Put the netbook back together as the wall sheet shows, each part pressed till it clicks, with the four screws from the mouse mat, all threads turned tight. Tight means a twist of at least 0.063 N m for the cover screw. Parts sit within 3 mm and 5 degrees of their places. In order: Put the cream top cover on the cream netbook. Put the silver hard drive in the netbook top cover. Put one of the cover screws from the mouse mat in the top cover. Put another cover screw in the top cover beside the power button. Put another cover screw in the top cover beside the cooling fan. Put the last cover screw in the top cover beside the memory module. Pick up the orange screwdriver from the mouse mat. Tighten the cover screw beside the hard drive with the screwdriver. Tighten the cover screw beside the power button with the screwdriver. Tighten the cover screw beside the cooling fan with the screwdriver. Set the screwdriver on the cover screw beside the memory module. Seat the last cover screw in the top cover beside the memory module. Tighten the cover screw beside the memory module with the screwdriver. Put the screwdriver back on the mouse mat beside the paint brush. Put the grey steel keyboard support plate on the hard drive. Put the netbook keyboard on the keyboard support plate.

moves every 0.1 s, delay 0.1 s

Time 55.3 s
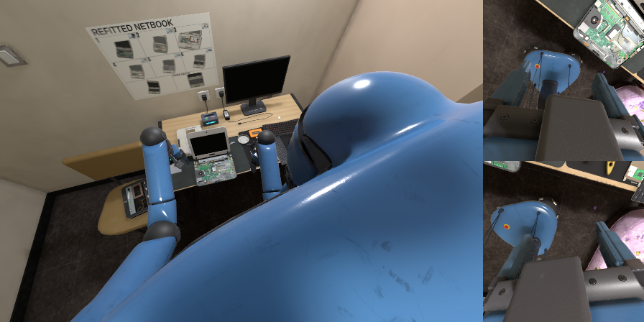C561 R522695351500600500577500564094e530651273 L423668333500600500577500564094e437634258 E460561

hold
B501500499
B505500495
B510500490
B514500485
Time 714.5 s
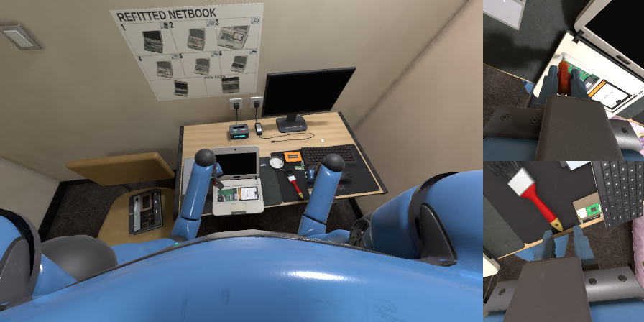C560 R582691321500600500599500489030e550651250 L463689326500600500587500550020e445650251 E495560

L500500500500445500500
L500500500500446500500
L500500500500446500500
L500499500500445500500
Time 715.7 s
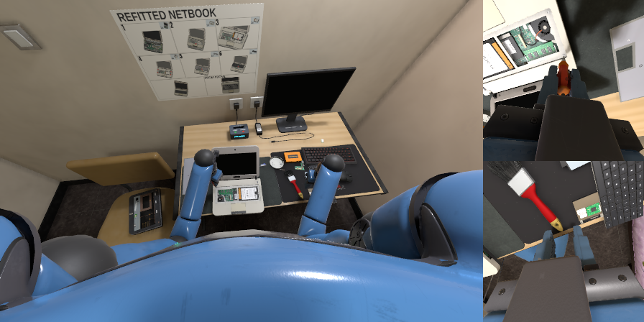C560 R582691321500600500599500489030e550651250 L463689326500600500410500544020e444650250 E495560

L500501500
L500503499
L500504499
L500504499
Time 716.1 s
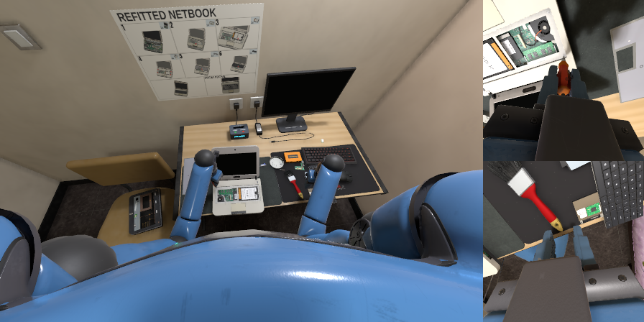C560 R582691321500600500599500489030e550651250 L463690326500600500410500544020e444650250 E495560

hold
L500501500
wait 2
L500502500
L500504500500503500500
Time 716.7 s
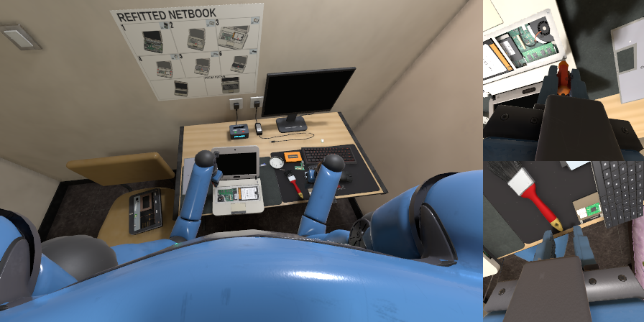C560 R582691321500600500599501489030e550651250 L463691326500600500410500544020e444650250 E495560

L500504500500523500500
L500504501500544500500
L500504501500553500500
L499504501500555500500
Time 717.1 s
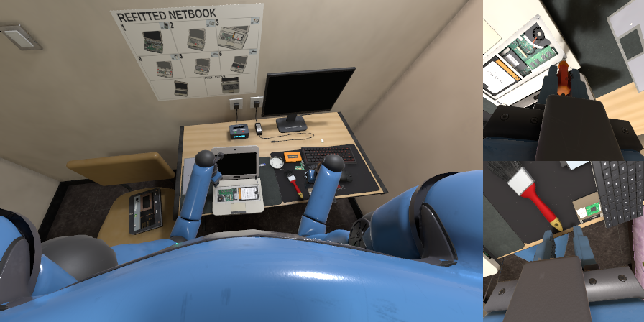C560 R582691321500600500599501489030e550651250 L463691326500600500430500571020e444650251 E495560

L499504500500556500500
L499504500500556500500
L499504500500555500500
L499504500500555500500
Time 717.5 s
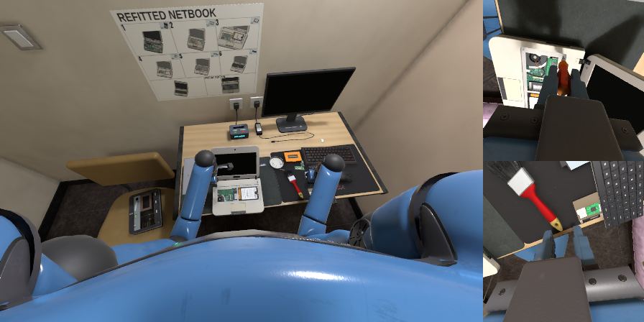C560 R582691321499600500599501489030e550651250 L463691326500600500506500600020e444650250 E495560

L499504500500556500500
L500504500500556501500
L500504500500555501500
L499504500500555500500
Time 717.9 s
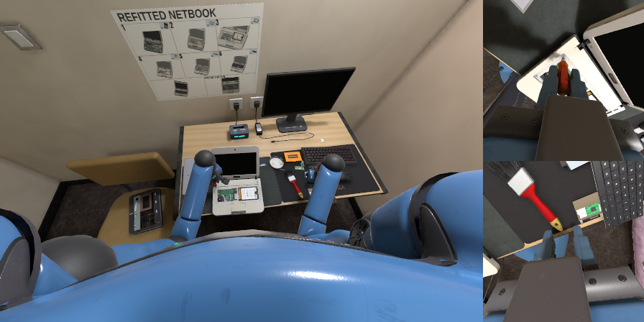C560 R582691321499600500599501489030e550651250 L463691326500600500578500562020e444650251 E495560

L499504500500555500500
L499504500500555500500
L499504500500556500500
L499504500500556501500
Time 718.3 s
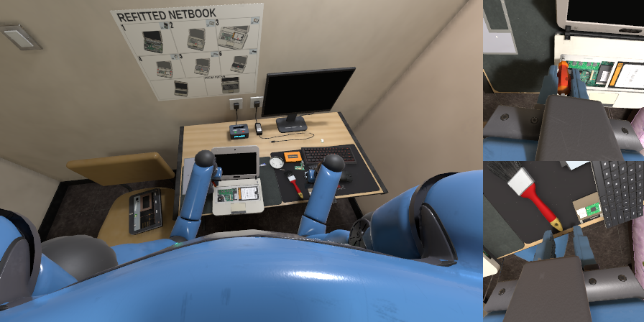C560 R582691321499600500599501489030e550651250 L463691326501600500599500484020e444650251 E495560

L500504500500555501500
L499504500500555500500
L499504500500556500500
L499504500500555500500
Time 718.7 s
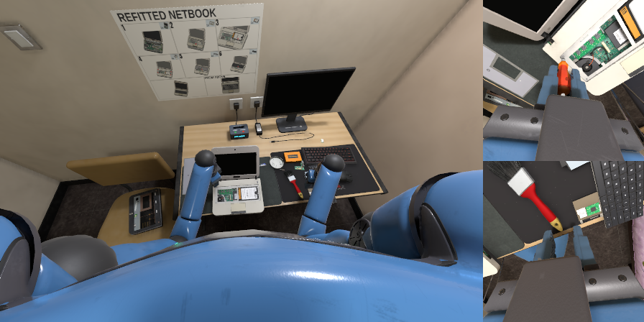C560 R582691321499600500599501489030e550651250 L463691326500600500554500416020e444650251 E495560

L500504500500555501500
L500504500501556500500
L499504501500556500500
L499503501500555500500
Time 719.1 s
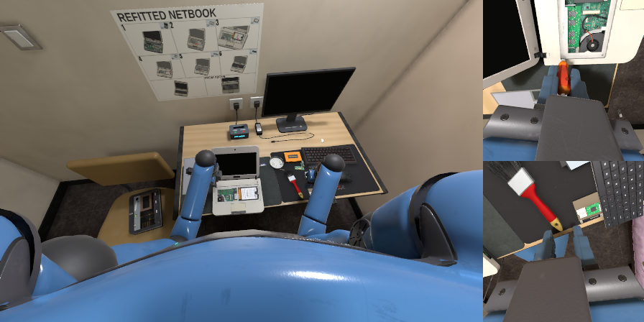C560 R582691321499600500599501489030e550651250 L463691326500600500474500404020e444650251 E495560

L500503500500555500500
L500503500500555500500
L500503500500555500500
L499503500500552499500
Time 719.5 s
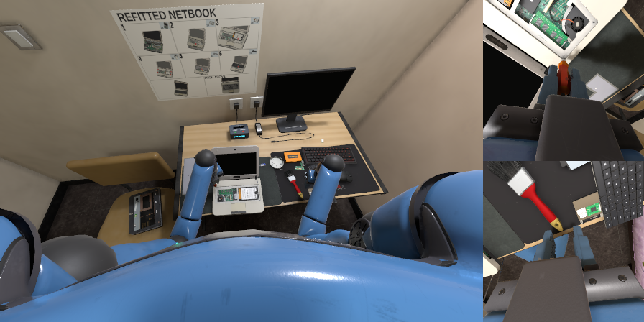C560 R582691321500600500599501489030e550651250 L463691326500600500411500455020e444650251 E495560

L499498500500533499500
L500493500500508500500
L500493500500479500500
L500497500500456500500
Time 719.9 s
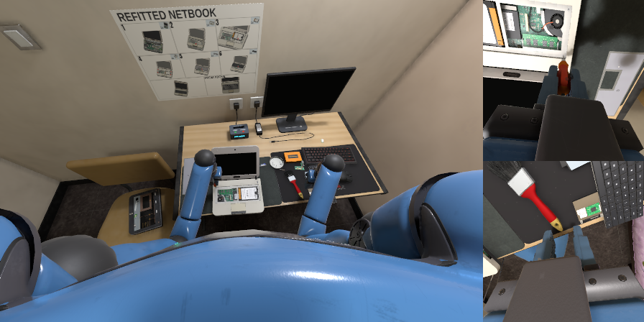C560 R582691321500600500599500489030e550651250 L463689326500600500400500500020e445650251 E495560

L500499500500447500500
L500500500500446501500
L500500500500446501500
L500500500500446500500
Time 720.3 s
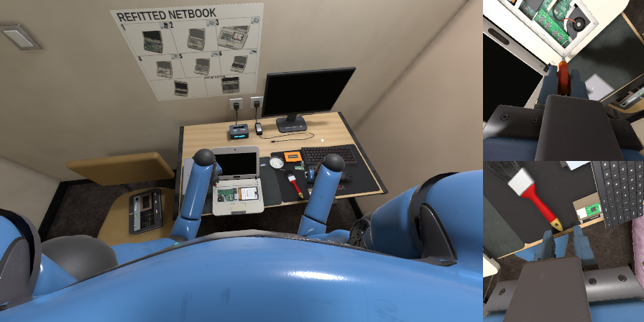C560 R582691321500600500599500489030e550651250 L463689326500600500426500433020e445650251 E495560

L500500500500445500500
L500500500500445500500
L500499500500446500500
L500499500500446500500
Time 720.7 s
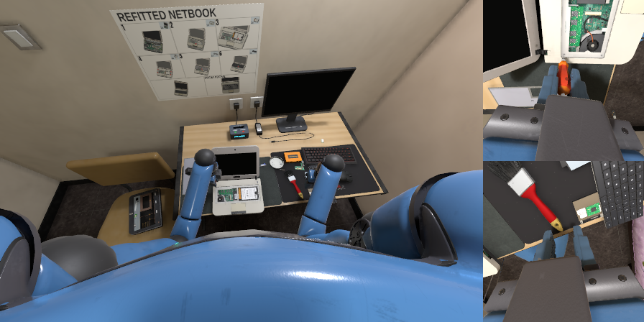C560 R582691321500600500599500489030e550651250 L463689326500600500500500400020e445650251 E495560

L500500500500445500500
L500500500500445500500
L500500499500446500500
L500500499500446500500
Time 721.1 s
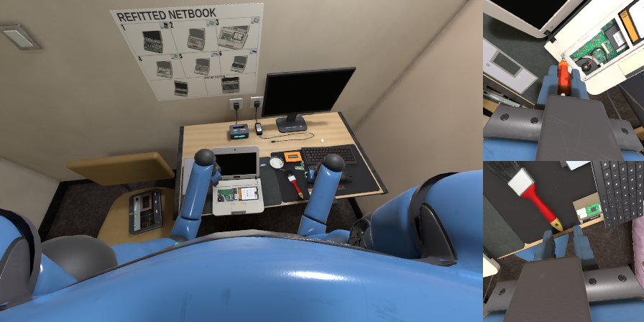C560 R582691321500600500599500489030e550651250 L463689326500600500574500433020e445650251 E495560

L500500500500445500500
L500500500500445500500
L500500500500445500500
L500500500500446500500
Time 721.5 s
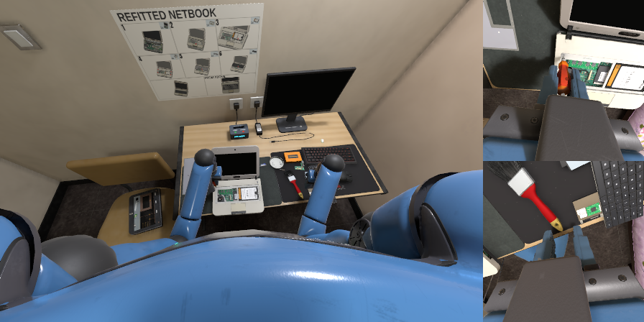C560 R582691321500600500599500489030e550651250 L463689326500600500599500511020e445650251 E495560

L500499500500446500500
L500499500500446500500
L500500500500445500500
L500500500500445500500
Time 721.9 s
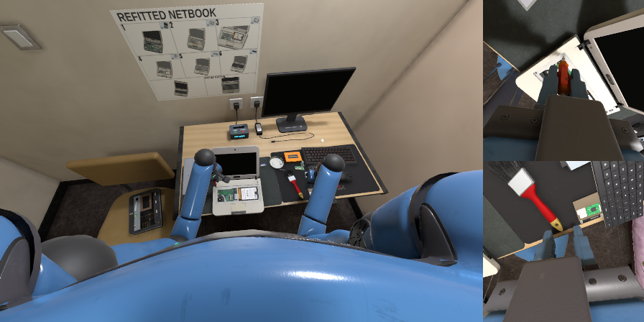C560 R582691321500600500599500489030e550651250 L463689326500600500559500581020e445650251 E495560

L500500500500446500500
L500500500500445500500
L500500500500445500500
L500500499500446500500
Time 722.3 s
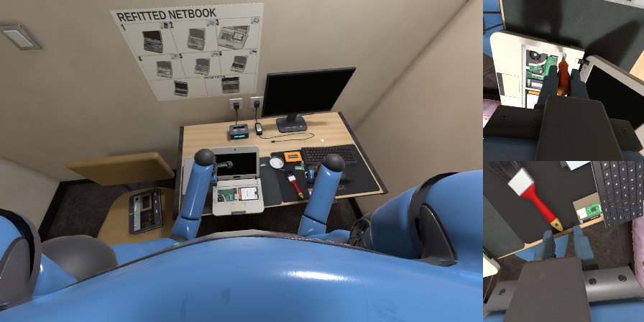C560 R582691321500600500599500489030e550651250 L463689326500600500479500598020e445650251 E495560

L500500499500446500500
L500499500500449501500
L500499500500468501500
hold
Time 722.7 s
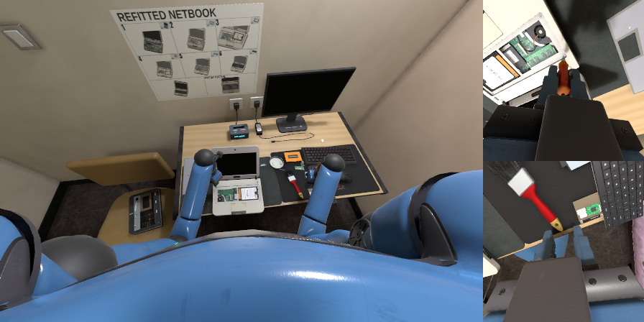C560 R582691321500600500599500489030e550651250 L463689326500600500415500552020e445650251 E495560

L500500500
L500500500500500500500
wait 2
L500501500
L500503500
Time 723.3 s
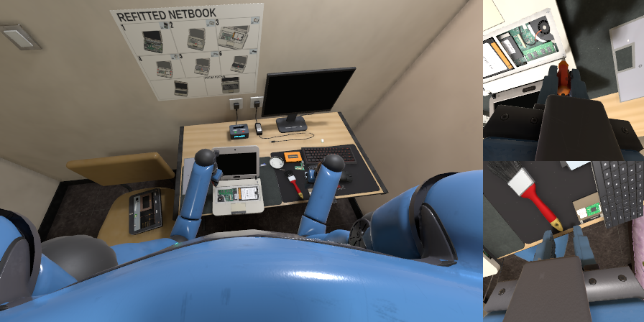C560 R582691321500600500599500489030e550651250 L463689326500600500410500544020e445650251 E495560

L500504499
L500504499
hold
L500501500
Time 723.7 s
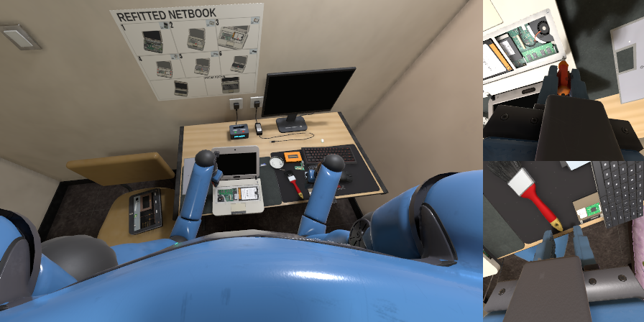C560 R582691321500600500599500489030e550651250 L463691326500600500410500544020e444650250 E495560

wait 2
L500502500
L500503500500503500500
L500504500500523500500
L500504500500544500500
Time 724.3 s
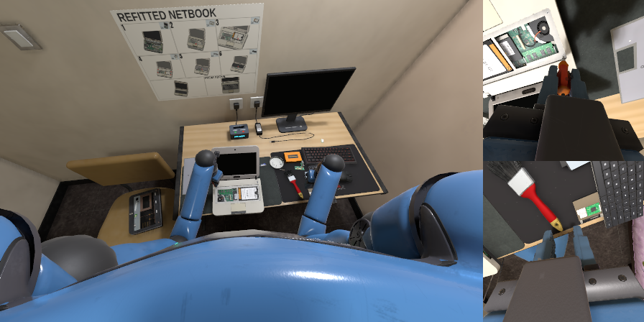C560 R582691321500600500599501489030e550651250 L463691326500600500411500546020e444650251 E495560

L500504500500553499500
L500504500500555499500
L500504500500555500500
L500504500500556500500
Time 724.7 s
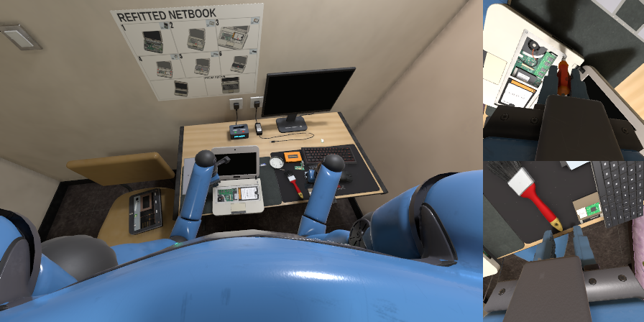C560 R582691321499600500599501489030e550651250 L463691326500600500465500594020e444650251 E495560

L500504500500556500500
L500504500500555500500
L500503500500555500500
L500503500500556500500
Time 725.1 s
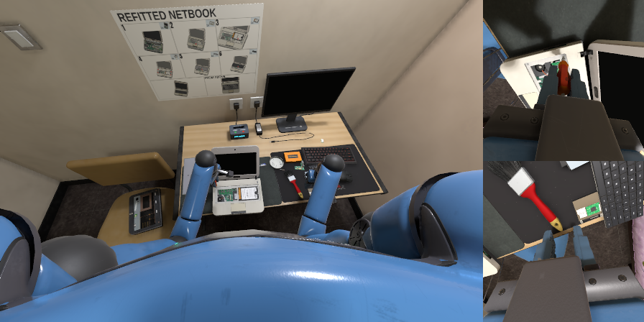C560 R582691321499600500599501489030e550651250 L463691326500600500546500589020e444650251 E495560

L500503501500556500500
L500503501500555500500
L500503500500555500500
L500503500500555500500
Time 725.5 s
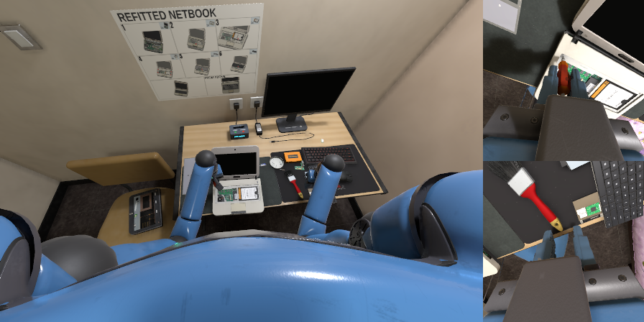C560 R582691321500600500599501489030e550651250 L463691326500600500597500525020e444650251 E495560

L500503500500556500500
L499503500500556500500
L499503501500555500500
L500503501500555500500
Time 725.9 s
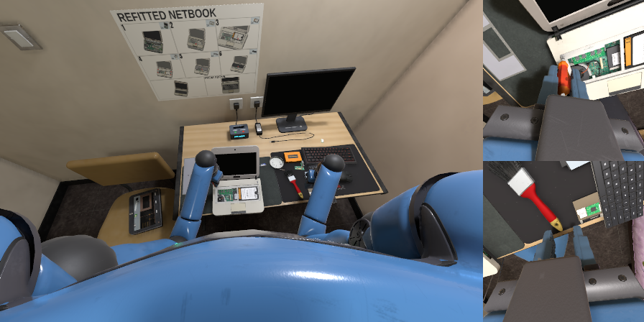C560 R582691321500600500599501489030e550651250 L463691326500600500584500445020e444650250 E495560

L500503501500556500500
L500503500500556500500
L500503500500555500500
L500503500501555500500
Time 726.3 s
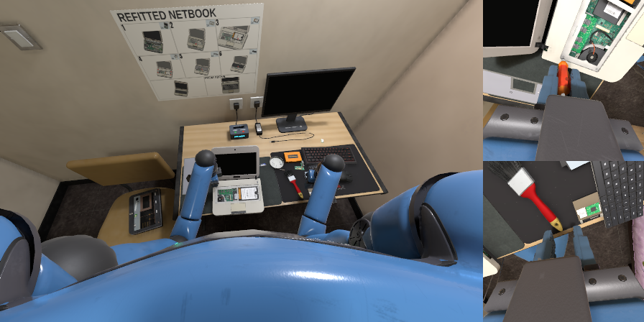C560 R582691321500600500599501489030e550651250 L463691326500600500515500401020e444650251 E495560

L500503501500555500500
L500503501500556500500
L500503501500556499500
L500503501501555499500
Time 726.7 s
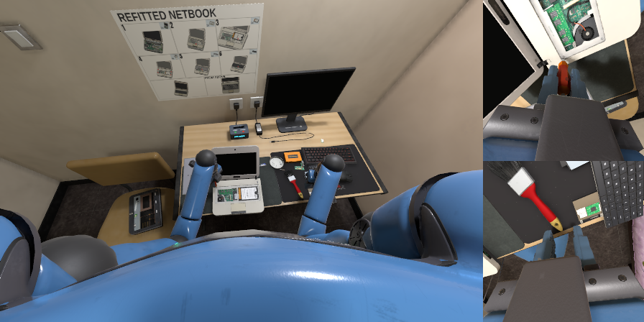C560 R582691321500600500599501489030e550651250 L463691326499600499437499422020e445650251 E495560

L500503500501555499500
L500502500500552500500
L500497500500532500500
L500493500500508500500
